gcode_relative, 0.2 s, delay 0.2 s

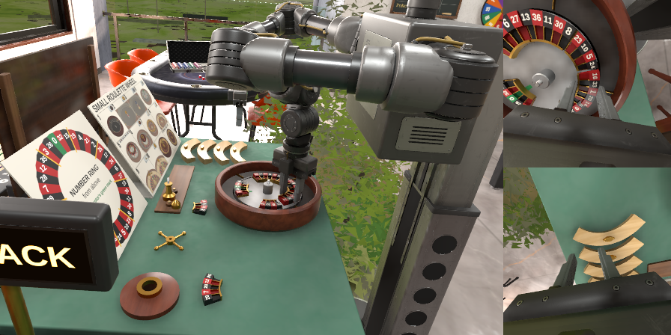R 458 -399 117, 0 0 -100, -2 100 0, 41. L 285 20 66, 0 0 -100, -76 65 0, 36. Base. Camera 387 861 557, 1 -89 -45, -100 -4 6

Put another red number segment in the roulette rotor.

T2 G91 G1 X1.3 Y-0.6 Z-2.3 A0.0 B0.0 C0.0 S0.0
